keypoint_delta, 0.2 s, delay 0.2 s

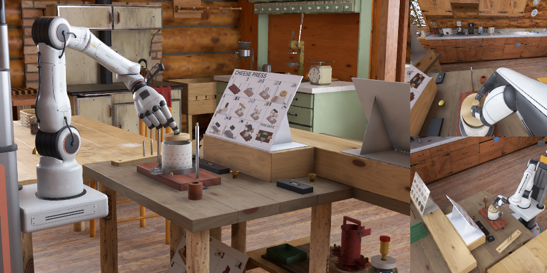R -110 382 2187, 56 83 7, 14 -1 -99, 5, tips 22 48 175, 23 84 177, 9 64 89, -14 61 80, -31 60 72. Base. Camera 567, 0 18 98, 100 0 0

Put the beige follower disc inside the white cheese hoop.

R501503501499499497498500507t503528490i505473489m500500500r500500500l501500500
